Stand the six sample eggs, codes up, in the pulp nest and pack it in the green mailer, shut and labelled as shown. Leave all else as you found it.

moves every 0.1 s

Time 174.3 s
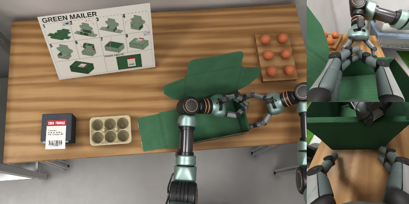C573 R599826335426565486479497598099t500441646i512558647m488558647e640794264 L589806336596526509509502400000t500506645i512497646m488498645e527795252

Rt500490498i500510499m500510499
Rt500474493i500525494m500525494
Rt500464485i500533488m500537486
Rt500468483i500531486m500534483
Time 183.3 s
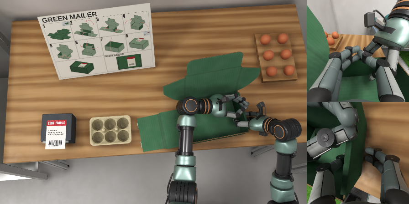C573 R591823327459583537590529533036t500473646i512526647m488526647e619814237 L589806336596526509509502400000t500507645i512497646m488498645e527795252

hold
hold
Rt500505500i500495500m500495500
hold
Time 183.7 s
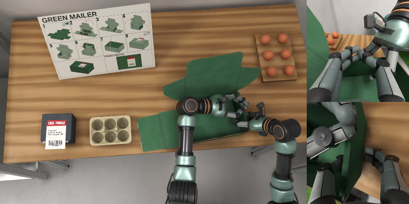C573 R591824327459583537590529533032t500475646i512524647m488524647e619814237 L589806336596526509509502400000t500507645i512497646m488498645e527795252

Rt500505500i500495500m500495500
Ri500499500m500499500
Rt500506498i500495499m500495499
Rt500502500i500499500m500499500
Rt500507498i500494499m500495499 L499513498498499502500
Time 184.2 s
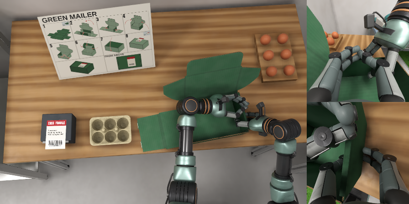C573 R591824327459583537590529533022t500480645i512519646m488520646e619814237 L589806336596526509509502400000t500507645i512497646m488498645e527795252

Rt500499501i500500501m500500501 L498507497498497502500
L497500496498496501500
Ri500502500 L496494496498496500500
Ri500501500 L496490497499497500500m500501500
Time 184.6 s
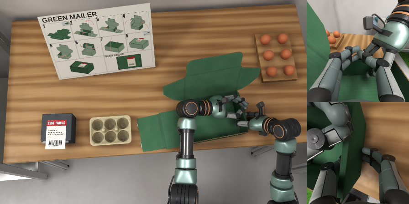C573 R591824328459583537590529533021t500481645i512519647m488519647e619814237 L588806336595528513514500401000t500506645i512497646m488497646e528798249

hold
L499495497500499500500
hold
hold
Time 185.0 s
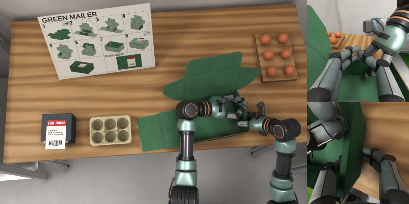C573 R591824328459583537590529533022t500480646i512519647m488519647e619814237 L588804335595528515516500401000t500506645i512497646m488497646e528799248

hold
hold
R499499498 L500499499
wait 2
R500499499
hold
L499499499
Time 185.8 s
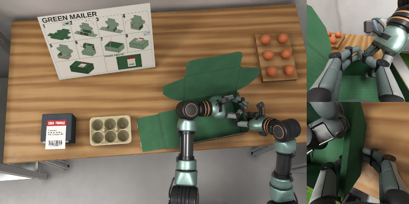C573 R590824327459583537590529533022t500480646i512519647m488519647e618814237 L588804336595528515516500401000t500506645i512497646m488497646e528799248

L490491497
L478481494i500501500
L465482489500500502500t500509504i500489504m500489504
L455489484500500505500t500539508i500465507m500466507
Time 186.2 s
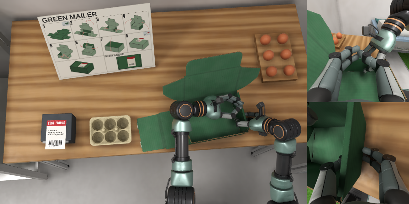C573 R591824327459583537590529533022t500480646i512519647m488519647e619814237 L580798334595529515516500401000t500508645i512496647m488496647e524800247

L450496481500499507500t500562502i500437502m500443504
L450497480500499507500t500553498i500449500m500447500
R500499499 L450498479500500508500t500533494i500460493m500458493
L450497479500500508500t500517495m500478494
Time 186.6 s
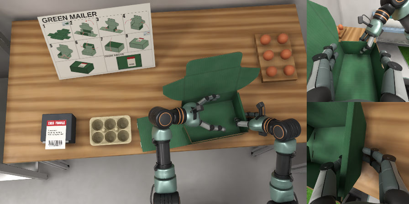C573 R590824327459583537590529533022t500480646i512519647m488519647e619814237 L559797326591539517517502401114t500568648i512437650m488437651e511805243

L451498480499500507500
L451500482499500507500
L449503484499500508500t500501499
L449505486499500508500t500499500
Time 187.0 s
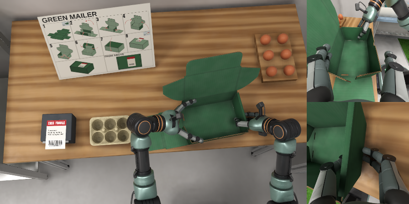C573 R590824327459583537590529533022t500480646i512519647m488519647e619814237 L538798319586549517517503402126t500576646i512427647m488427647e494806239

L452513490499500507500
L459522494499500507500
L475535500499500507500
L494544506499501508500
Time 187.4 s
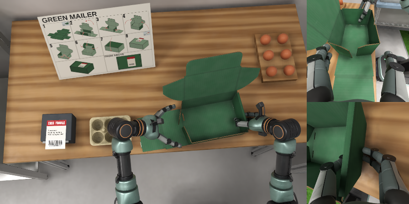C573 R590824327459583537590529533022t500480646i512519647m488519647e619814237 L520807316580557516517503402126t500575646i512427647m488427647e482805234

L510550510499501508500
L517546511499500508500
L514532507499500506500
L506512502
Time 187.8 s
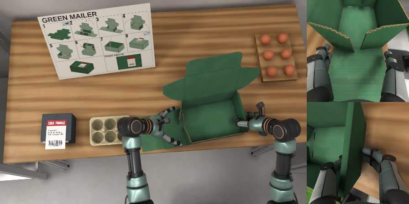C573 R590824328459583537590529533022t500480646i512519647m488519647e619814237 L525826320575565514516503401126t500575646i512427647m488427647e492808236

hold
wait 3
L501499499
hold
L501499500
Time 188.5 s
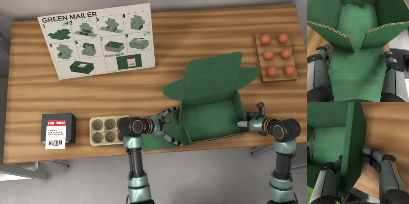C573 R590824327459583537590529533022t500480646i512519647m488519647e619814237 L525826320574566514516503401126t500575646i512427647m488427647e492808236

hold
hold
hold
Lt500501499i500499499m500499499
Lt500507496i500492497m500492496
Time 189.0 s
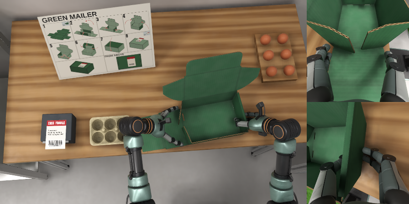C573 R590824327459583537590529533022t500480646i512519647m488519647e619814237 L525826321574566514516503401126t500575646i512426646m488426647e492808236

Lt500517489i500482490m500482490
Lt500523483i500476485m500476485
Lt500521484i500479485m500478485
Lt500512489
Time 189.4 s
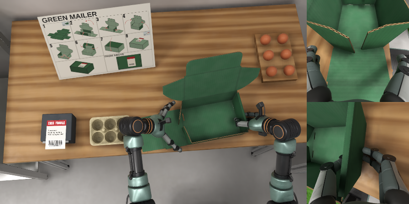C573 R590824327459583537590529533022t500480646i512519647m488519647e619814237 L525826321574566514516503401126t500599629i512402632m488401632e492808236

hold
Li500497498m500498498
hold
L505499499
L516500500
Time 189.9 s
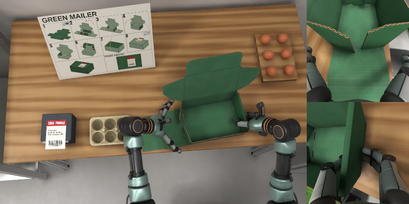C573 R590824327459583537590529533022t500480646i512519647m488519647e619814237 L526826321574566514516503401126t500601626i512397628m488398629e493808236

L524502502501501500500t500494506i500508505m500508505
L522501502t500488511i500514509m500513509
L517500501m500513508
L514500501t500487509i500511507m500511507
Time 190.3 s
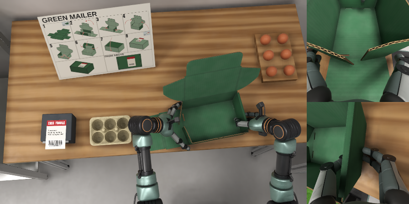C573 R590824327459583537590529533022t500480646i512519647m488519647e619814237 L534827322574566514515504401126t500592635i512408635m488409636e499809237

L511500501501500500500t500486509i500496497m500509506
Rm500499499 L507499500t500497502m500512508
Lt500500499m500512507
Ri500496499 Lt500495503i500505503m500502501
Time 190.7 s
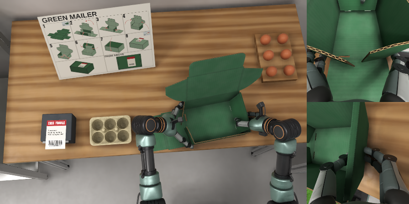C573 R591824328460583538590529533025t500480646i512522647m488522647e619814237 L537827322574566514515504401126t500589637i512405633m488417642e501809237

Rm500496499 Lt500487507i500508505m500506502
Ri500495499m500495499 Lt500479510i500512507m500511504
hold
Ri500494498m500494498 Lt500480508i500509504m500514505
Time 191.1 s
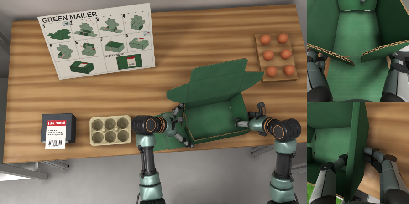C573 R591824328460583538590528533025t500479646i512522647m488522647e619814237 L536827322574566514514504401126t500584640i512413638m488418642e501809237

Rm500493498 Li500505502m500514505
Ri500493498 Li500503502m500515506
Rt500501499i500493498m500492498 Li500502501
hold
Ri500492498m500491498
Rt500507498
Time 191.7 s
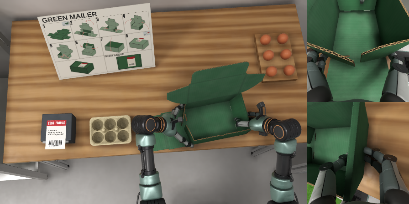C573 R591824328460583538590528533024t500479645i512521647m488521647e619814237 L536827322574566513514504401126t500583640i512414638m488418642e501809237

Rt500517494i500486495m500486495
Rt500524489i500480492m500480492
Rt500519491i500479492m500479492
R496499498500500501500t500511495i500479492m500478491
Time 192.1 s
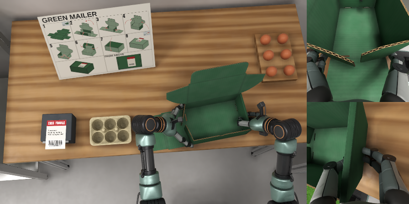C573 R591824328460584538590528533007t500493641i512517645m488517645e619814237 L536827322574566513514504401126t500583640i512414638m488418642e501809237

R496500498t500510496m500479492
Li500501501m500516506
R496501498
R496502498
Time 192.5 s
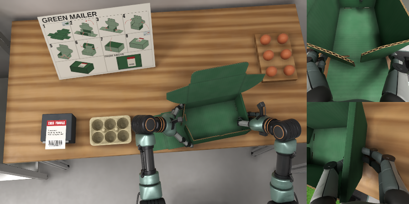C573 R592824328461584538590528532006t500493642i512516645m488516646e619814236 L536827322574566513514504401126t500583640i512413637m488418642e501809237

R496503497
R496503497
R496504497
R496505497t500510495
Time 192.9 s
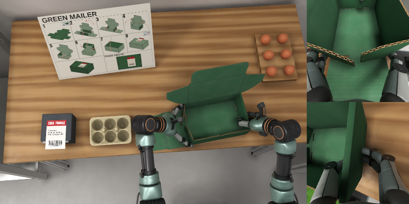C573 R592825328461583539590528533006t500493642i512516645m488516645e619815236 L536827322574566513514504401126t500583640i512413637m488418642e501808237

Li500501500m500517506
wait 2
R495507497
R495509497
R495510497t500514493i500484494m500484494 Lm500518507
R495512497
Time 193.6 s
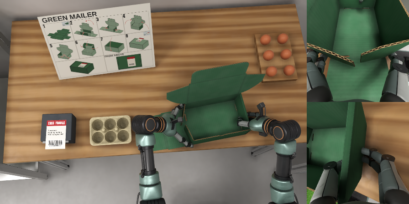C573 R592825328461583540590527533005t500492642i512515645m488515645e619815236 L536827321574566513514504401126t500583640i512413637m488418642e501808237

R495513497
R495515497
hold
Lt500482507i500500501m500520507
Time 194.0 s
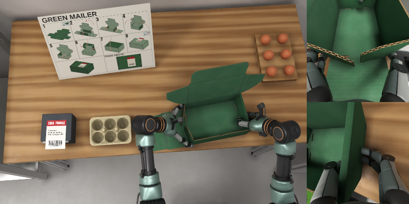C573 R592825328461583540591527533005t500492642i512514644m488514644e619815235 L536827321574566513514504401126t500583641i512411637m488418642e501808238

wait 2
Rt500510495i500488497m500488497
Rt500507497i500491498m500491498
Rt500505497i500492498m500492498
Rt500504498i500494499m500494499
Rt500503498 Li500500499
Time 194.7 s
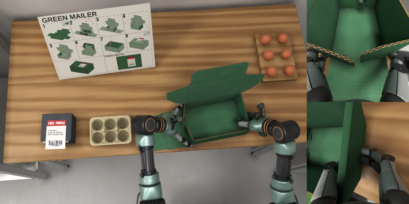C573 R592826328461583540591527533006t500491642i512514644m488514644e619815235 L536827321574566513514504401126t500583640i512411637m488418642e501808238

Rt500503499i500495500m500495500
Rt500502500i500495500
Ri500495500m500495500 Lt500483507i500510505
Rt500503499i500494499m500494499 L504500502
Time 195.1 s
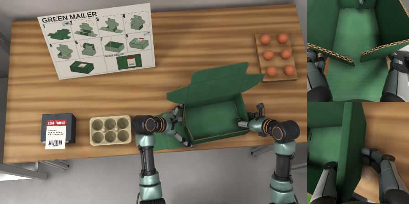C573 R592827328461583539591527532007t500491643i512515645m488515645e619815235 L536827321574566513514504401126t500583640i512413637m488418642e501808237

R495508498498501501500i500493498m500493498 L503500506500501500500t500484507i500507504m500519507
R495508499498503501500t500503498 L503501510500503500500t500484506i500503502m500517506
R495508500499504502500 L503501513501503499500t500485507i500501501m500515506
R495507501499504502500 L504501514501503499500m500514506
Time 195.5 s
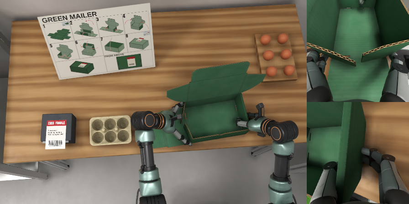C573 R591827328462584540592527529007t500491642i512515645m488515645e618815234 L536827324574566510510504401126t500584640i512415639m488420643e501806241

R495507501499504501500 L504500515500504500500t500485507
R495507502499504501500 L504500514500504500500i500500501m500512505
hold
Lt500489505i500501500m500509503
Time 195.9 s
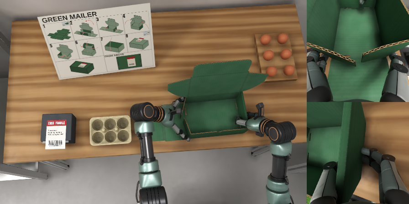C573 R591827329465583543594527523007t500491642i512515645m488515644e616815234 L535827329575566506504504400126t500585640i512414639m488420643e501801248

L505500501t500496502i500501500m500503501
L504500501t500501500m500499500
L503499501t500502499i500498499m500498499
L500497501t500503498i500496498m500497498
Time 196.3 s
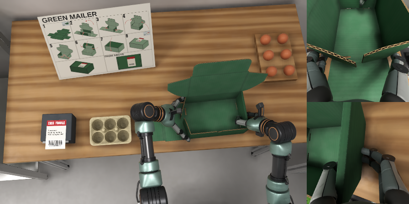C573 R591827329465583543594527523007t500491642i512515645m488515644e615815234 L536827329575566506504504400126t500588638i512414638m488419642e501801248

L493492500t500503497i500495497m500496497
L486486498500499500500t500511489i500486492m500484490
L482480492498497500500t500515485i500486492m500481488
L484479487495496500500t500511490i500491494
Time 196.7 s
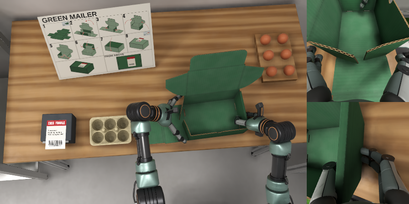C573 R591827329465583543593528523006t500490642i512513644m488514644e615815234 L531822328575566507506504400126t500598629i512400631m488405634e498800247

L490486489t500504496
Rt500505498i500496499m500495499 L497494495
L500499499500500499500t500501499m500499499
hold
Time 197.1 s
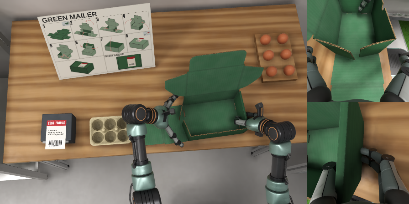C573 R591827329465583543593528523006t500490642i512513644m488514644e615815234 L529818325575566507508500400126t500601626i512399629m488398629e495801246

Li500499499
hold
hold
L500500500
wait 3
Lt500500501i500500501m500501501
Lt500494506i500506505m500508506
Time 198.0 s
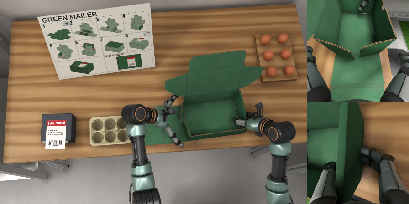C573 R591827329465583543593528523006t500490642i512513644m488514644e615815234 L529818325575565507508500400126t500602626i512398629m488398629e495801246

Lt500484514i500517513m500518513
Lt500477517i500524515m500524515
Lt500479514i500522512m500521512
Li500514507
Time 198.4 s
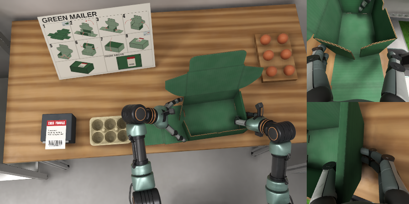C573 R590827329465583543593528523006t500490642i512513644m488514644e615815234 L529818325575566507509500400126t500579644i512420644m488422645e495801246

Lt500494503i500508504
Li500508504
L501500499i500508503
Li500509504
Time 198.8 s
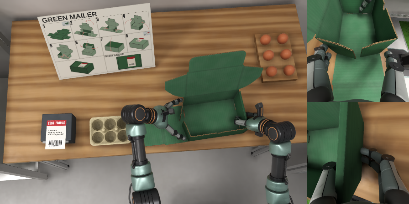C573 R590827329465583543593528523006t500490642i512513644m488514644e615815234 L528818326575566507509500400126t500575646i512422645m488425646e495801245

Li500509504
Li500509503
L501496496t500495500i500510501m500506500
L500490491500501498500i500508501
